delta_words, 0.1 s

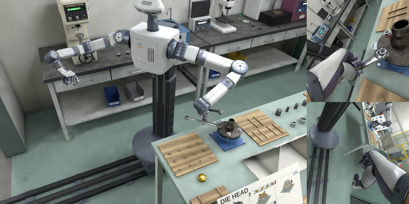R -569 913 1363, -5 97 -25, 98 0 -18, 22, tips 16 21 107, 17 72 108, 7 44 74, -10 40 66, -22 39 60. L 305 1001 1094, 0 100 0, -36 0 -93, 15, tips 15 -33 124, 23 -62 125, 6 -62 125, -10 -43 56, -22 -42 51. Base. Camera 1906, 0 61 79, 100 1 0

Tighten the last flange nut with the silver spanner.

R right 0 open 1t500500501i500501500m500500500r500500500l500500500 L left 1 up 1 near 2 ccw 1 close 14t502479492i499510497m499510496r500500500l500500501 B500500500
